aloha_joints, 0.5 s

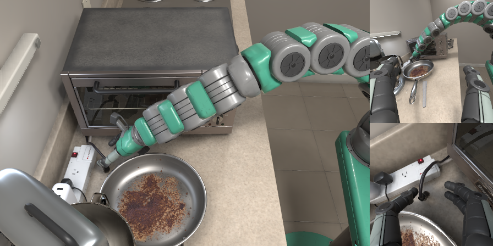R joints -38 15 13 17 121 -11 -19, 849 20 962, 69 -2 -73, -22 -96 -18, 52, tips 0 -36 146, 12 34 146, -12 34 147. L joints 51 6 27 26 22 33 -40, 400 384 1163, 46 -88 -7, -87 -44 -22, 126, tips 0 75 145, 12 -74 147, -12 -74 147. Camera 565 481 1684, 10 -64 -76, -99 -17 1
[0.884, 0.111, 0.475, 0.449, 0.390, 0.572, -0.694, 1.00, 0.000, 0.075, 0.145, 0.012, -0.074, 0.147, -0.012, -0.074, 0.147, -0.655, 0.254, 0.226, 0.301, 2.114, -0.188, -0.329, 0.42, 0.000, -0.036, 0.146, 0.012, 0.034, 0.146, -0.012, 0.034, 0.147]

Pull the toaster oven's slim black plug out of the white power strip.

[0.885, 0.110, 0.476, 0.449, 0.390, 0.572, -0.694, 1.00, 0.000, 0.075, 0.145, 0.012, -0.074, 0.147, -0.012, -0.074, 0.147, -0.652, 0.188, 0.159, 0.348, 2.046, -0.209, -0.185, 0.63, 0.000, -0.049, 0.146, 0.012, 0.048, 0.146, -0.012, 0.048, 0.147]
